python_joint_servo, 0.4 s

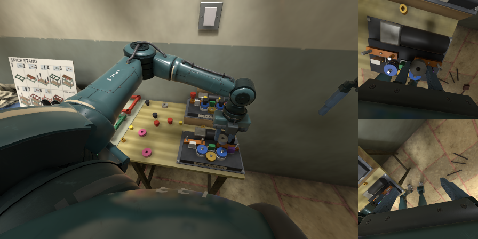R joints 105 31 -88 71 -81 104 -138, 546 -194 263, 0 0 -100, 0 -100 0, 110. L joints 98 27 -103 102 95 -79 99, 435 75 95, 0 0 -100, 43 -90 0, 40. Torso joints 347. Base. Camera 96 48 479, 59 42 -69, 58 -81 0
right.servo_j([1.838, 0.544, -1.527, 1.245, -1.410, 1.813, -2.416])
right.gripper.move(0.110)
left.servo_j([1.715, 0.470, -1.806, 1.780, 1.661, -1.380, 1.734])
left.gripper.move(0.040)
torso.move(0.347)
base.move(0.000, 0.000, 0.000)

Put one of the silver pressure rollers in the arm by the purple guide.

left.servo_j([1.681, 0.466, -1.823, 1.773, 1.626, -1.354, 1.737])
left.gripper.move(0.037)
